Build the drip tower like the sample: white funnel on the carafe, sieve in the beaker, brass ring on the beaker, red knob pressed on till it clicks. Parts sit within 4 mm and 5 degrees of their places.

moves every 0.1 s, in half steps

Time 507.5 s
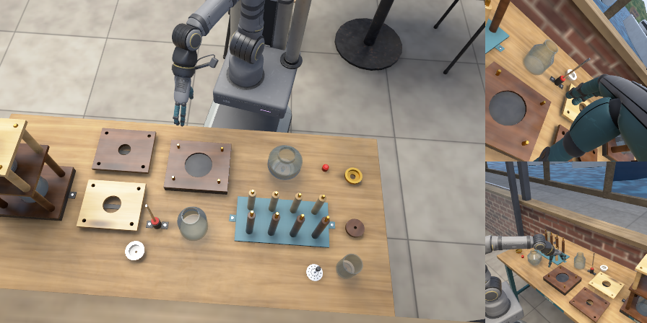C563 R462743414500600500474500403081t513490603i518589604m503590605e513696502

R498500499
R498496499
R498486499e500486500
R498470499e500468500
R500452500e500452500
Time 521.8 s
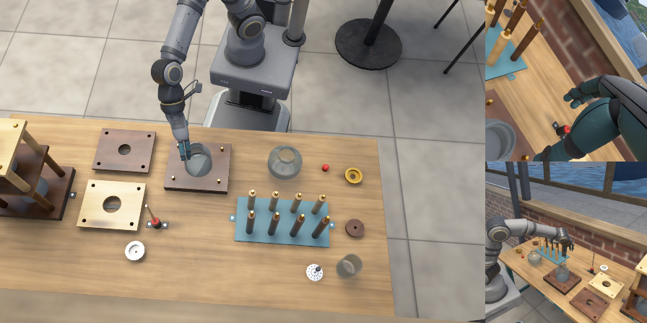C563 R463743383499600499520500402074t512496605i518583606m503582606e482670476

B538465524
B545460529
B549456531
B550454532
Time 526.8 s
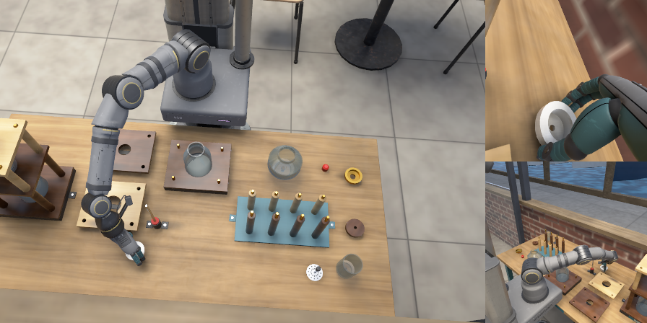C563 R425796320500600499559499420056t513505605i518573606m503573606e423715408

Ri500496500m500495500
Rt500499500i500500499m500495500
Rt500504500i500498500m500499499
Rt501513500i500494500m500497499
Rt501522498i500488500m500495499
Rt501521498i500488499m500493499
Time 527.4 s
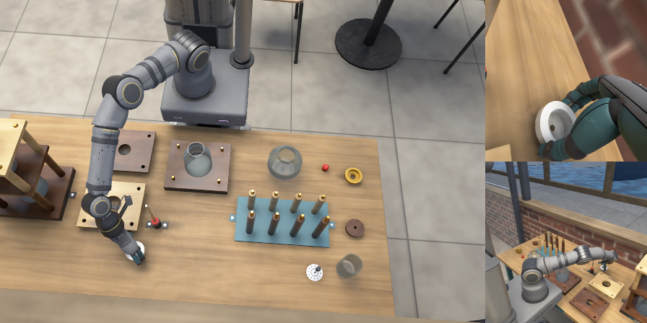C563 R425796320500600499559499420051t513507605i518571605m503571605e423715408

Rt501521497i499486498m501491498
hold
R500492500
R499480502m500492499
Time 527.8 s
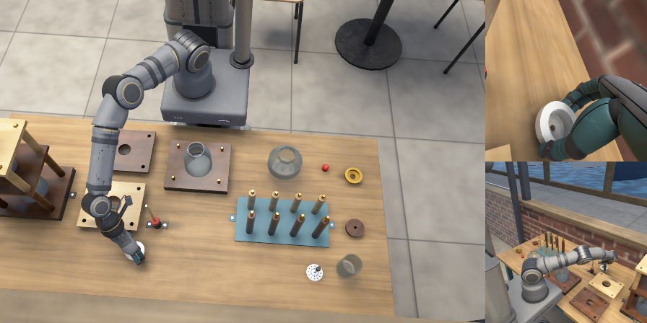C563 R425796320500600499559499420050t513507605i518570605m503570605e423715408

R496462505500502500500
R494450511500506500500
R489434522500512500500
R481422538500518500500
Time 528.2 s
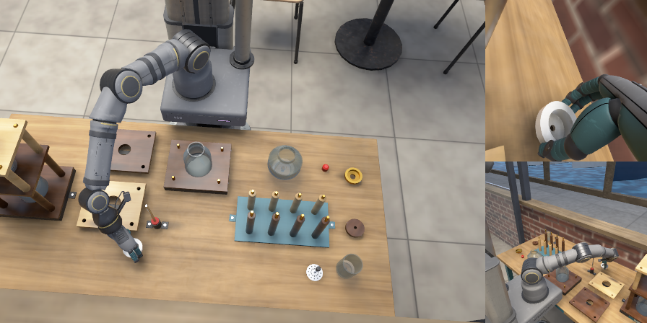C563 R424789321500600499557499418050t513507605i518570605m503570605e423709410

R474412555500524500500
R469404569500530500500
R465402577503536500500
R465400581503538500500
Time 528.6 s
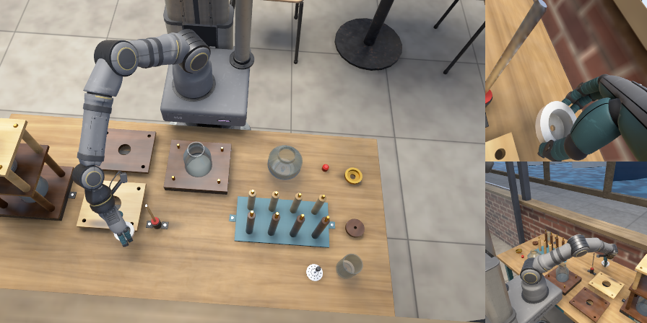C563 R419774331500600499544499410050t513507605i518570605m503570605e423692421

R463402583503538500500
R462404584501538498500t500521497i500487499m501492499
R463408583501538498500
R465416577501534498500
